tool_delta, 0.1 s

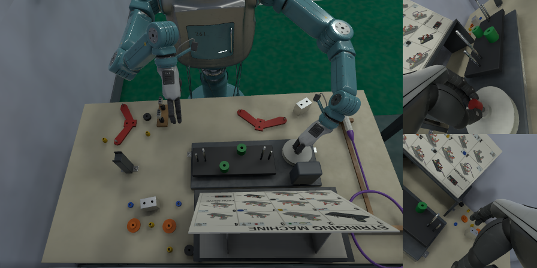R -134 654 462, 0 100 0, 0 0 -100, 96, tips 15 -12 123, 21 106 124, 4 106 125. L 303 869 392, -3 100 -2, 77 3 64, 13, tips 15 -33 124, 24 -62 125, 7 -61 125. Base. Camera 972, -8 88 47, 100 9 0

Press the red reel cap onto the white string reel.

R500500500 L500500504500500500487t502483494i498510497m499509496
